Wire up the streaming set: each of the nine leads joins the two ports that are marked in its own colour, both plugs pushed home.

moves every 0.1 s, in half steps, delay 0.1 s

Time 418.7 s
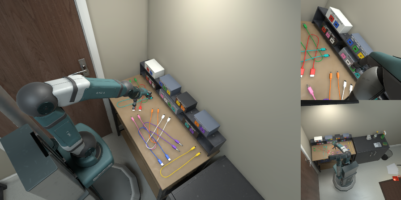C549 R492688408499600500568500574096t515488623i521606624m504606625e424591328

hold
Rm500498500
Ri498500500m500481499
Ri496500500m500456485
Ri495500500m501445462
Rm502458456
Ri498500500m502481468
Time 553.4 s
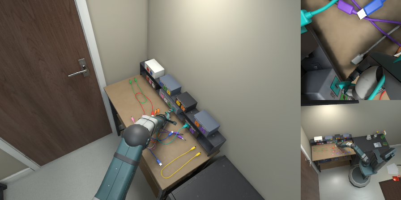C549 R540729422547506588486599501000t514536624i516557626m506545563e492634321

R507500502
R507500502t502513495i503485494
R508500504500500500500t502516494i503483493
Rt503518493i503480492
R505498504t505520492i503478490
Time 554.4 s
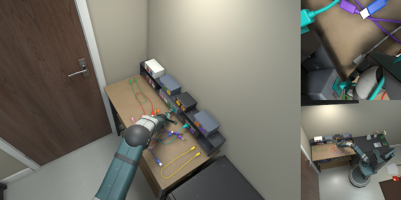C549 R541729423547506588487599500000t511538623i516557626m506545563e493634322

R506496505
hold
R508494507
hold
R510494507
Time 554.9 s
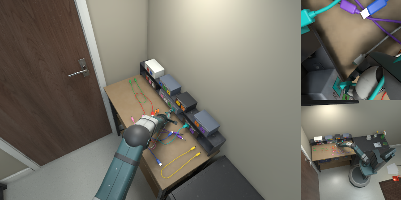C549 R541729423548506588487599500000t511538623i516557626m506545563e493634321

hold
R512494509
hold
R513492510
hold
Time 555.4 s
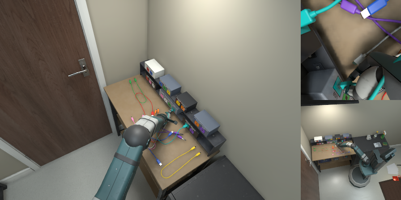C549 R541729423548507588487599500000t511539623i516557626m506545563e493634322

R514494512502502499500
hold
hold
R516494511t509534482i508462478
R517492512t509537479i509460475
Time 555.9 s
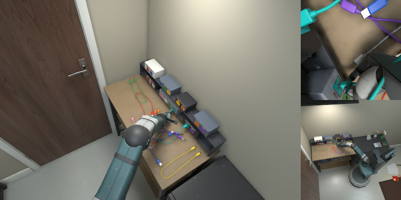C549 R542729423548507588486599500000t511539623i516557626m506545563e493635322

Rt510537479i509459474
R517492512
R518492514
hold
R519490515
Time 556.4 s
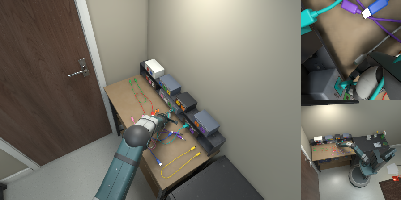C549 R542729423548507588486599500000t510541622i516559626m506545563e493635322

hold
R519490515
R521492517
R521492517
hold
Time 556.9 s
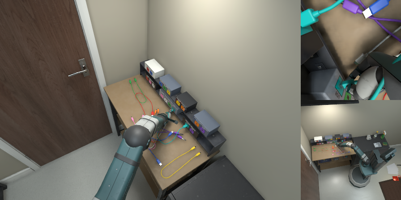C549 R542729423548507587486599500000t509545620i516561626m506545563e493635322

hold
hold
Ri510454472
R519490515t512532481i510453471
hold
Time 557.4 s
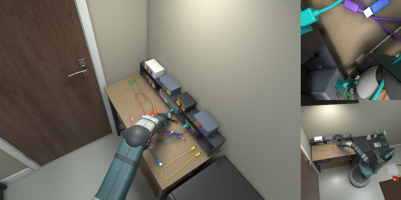C549 R543729423548507587486599500000t508546620i516562626m506545563e493635322

R522488516
hold
R522488519
R522488519
R525488519504502499500
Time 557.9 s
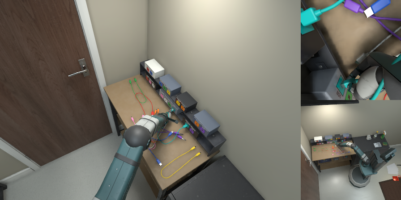C549 R543729424548507587486599499000t508547619i515563627m506546563e493635322

R525488519
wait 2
R525488519
hold
R526488521
R526486521
R526486521
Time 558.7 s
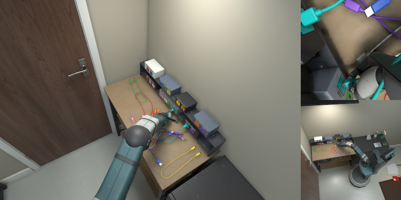C549 R543728424549507587486599500000t507549619i515564627m506546563e494635322

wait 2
R525488519t513525485i510452472
R521488517t512520490i509456478
R519486515503500498500t511517492i507459481
R517486515t511515494i507462483
R515486513t510513495i506464485
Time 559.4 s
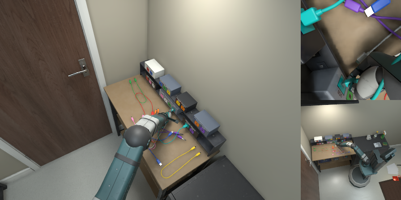C549 R543728424548508587486599499000t507549619i516564627m506545563e493635321

R514486512t510512495i506465485
R514486512t510512495i506466486
Rt509512496i505467487
Ri506468487
Rt509512496
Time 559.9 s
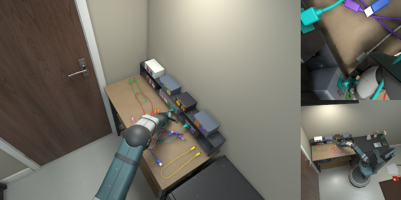C549 R543728424548507587486599500000t508546620i515564627m506545562e493634321

hold
hold
hold
R516488511i506470488
R517488509t509516493i506468486
R520488510i506467486
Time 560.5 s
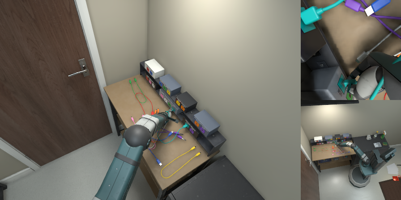C549 R543728424548507587486599499000t509545621i515563627m506545562e493635321

R521486511t509517493
hold
hold
hold
R509490506
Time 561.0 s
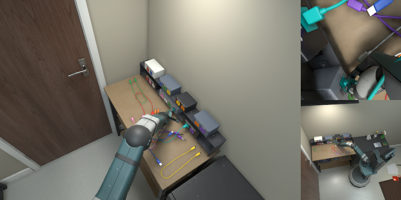C549 R544727424549507587486599499000t510545621i516563627m506545562e494635321

R504490502t508516493
R503490500t507509496i504475490m500500502
Rt505493501i501492496m500499506
R506490498t504483502i499504498m500497509
R508490494t502481503i496506499m500498509
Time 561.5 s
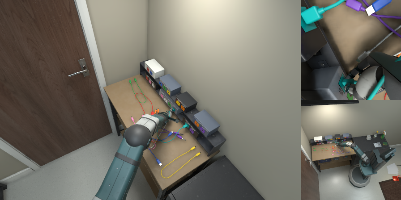C549 R544727424548507587486599500000t514541622i518564626m506544566e493634321

R502492486t501486502i498504499m500500505
R499496476t502492502i498498499m500500503
R492500463500502500500i498495499m500501502
R482500451
R470498435t500501500i500496500
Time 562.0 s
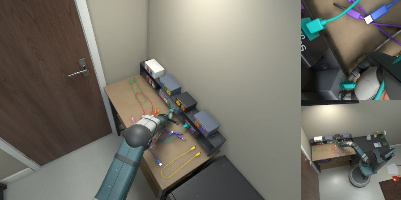C549 R543726418549506587487599501015t516525625i515567625m506543574e493628318

R460496425500500500500i500499500
R455488421500498500500t499502499
R453482425
R456472436500498500500t499502499
R460462448500498500500t500501500
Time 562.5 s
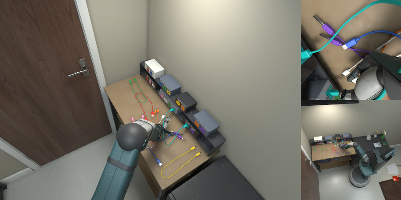C549 R532723398548506587487599501012t515527624i515566625m506544575e488614310

R467452463500496500500
R475450477
R486468488
hold
hold
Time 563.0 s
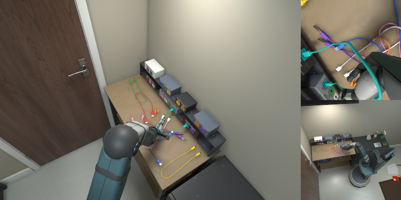C549 R525713390547506588487599501011t515528624i515566625m506544575e484606303

hold
hold
R500504500489500506500
R500510497477502513500
R498514494468504517500
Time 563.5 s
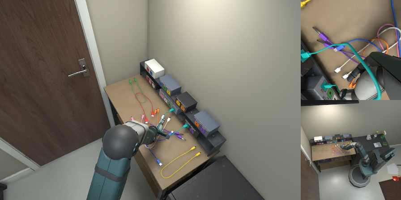C549 R525715390547515587482598493011t515528624i515566625m506544575e484605303

R497516490462504519500
R495514486456504521500
R494512482454504522500
R491510474454506522500
R488508471451506522500
